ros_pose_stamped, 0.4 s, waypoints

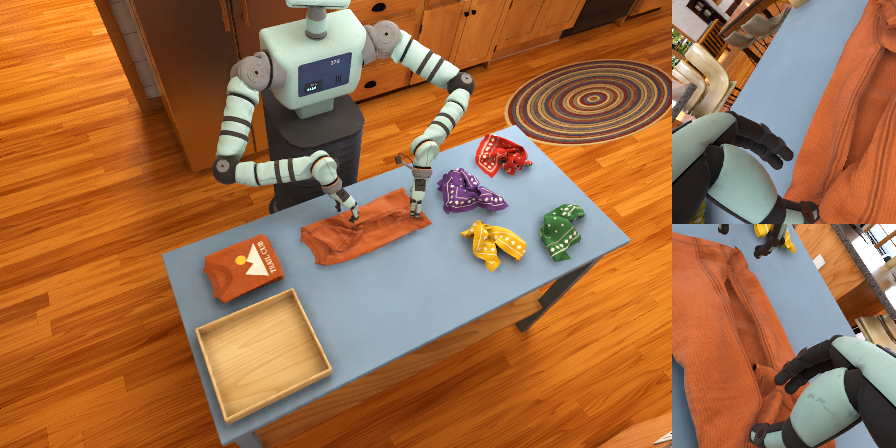R 464 -94 913, -3 -2 -100, 88 48 -4, 40, tips 13 14 105, 18 66 105, 4 68 105. L 530 125 903, 3 -3 -100, -88 47 -4, 42, tips 13 -13 104, 18 -67 105, 4 -68 105. Base. Camera 1210 -522 2098, -50 27 -82, 43 90 3
right_pose: {position: {x: 0.4639, y: -0.0942, z: 0.9126}, orientation: {x: -0.512, y: -0.859, z: 0.018, w: 0.008}}
right_gripper: {position: 0.0399}
right_thumb: {thumb_x: 0.0132, thumb_y: 0.0143, thumb_z: 0.1045}
right_index: {index_x: 0.0177, index_y: 0.0659, index_z: 0.1053}
right_middle: {middle_x: 0.0037, middle_y: 0.0677, middle_z: 0.1051}
left_pose: {position: {x: 0.5303, y: 0.1246, z: 0.9028}, orientation: {x: -0.517, y: 0.856, z: -0.019, w: 0.005}}
left_gripper: {position: 0.0420}
left_thumb: {thumb_x: 0.0126, thumb_y: -0.0129, thumb_z: 0.1042}
left_index: {index_x: 0.0178, index_y: -0.0666, index_z: 0.1053}
left_middle: {middle_x: 0.0037, middle_y: -0.0683, middle_z: 0.1052}
base: {forward: 0.0000, left: 0.0000, turn_left: 0.000}

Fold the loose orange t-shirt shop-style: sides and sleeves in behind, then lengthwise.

right_pose: {position: {x: 0.4492, y: -0.0480, z: 0.9219}, orientation: {x: -0.352, y: -0.935, z: 0.033, w: 0.013}}
right_gripper: {position: 0.0448}
right_thumb: {thumb_x: 0.0127, thumb_y: 0.0127, thumb_z: 0.1044}
right_index: {index_x: 0.0178, index_y: 0.0661, index_z: 0.1053}
right_middle: {middle_x: 0.0037, middle_y: 0.0669, middle_z: 0.1051}
left_pose: {position: {x: 0.5529, y: 0.1444, z: 0.9117}, orientation: {x: -0.355, y: 0.934, z: -0.033, w: 0.011}}
left_gripper: {position: 0.0450}
left_thumb: {thumb_x: 0.0126, thumb_y: -0.0120, thumb_z: 0.1042}
left_index: {index_x: 0.0178, index_y: -0.0665, index_z: 0.1053}
left_middle: {middle_x: 0.0037, middle_y: -0.0669, middle_z: 0.1052}
